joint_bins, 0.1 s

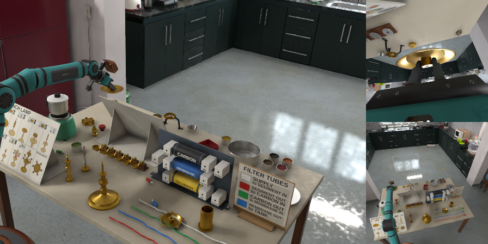R joints -22 15 82 -7 38 8, 909 331 252, 67 20 -71, -30 95 -2, 25. Base. Camera -71 -1615 1173, 54 70 -46, 81 -59 5

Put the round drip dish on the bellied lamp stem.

131 123 130 128 131 128 0 128 128 128
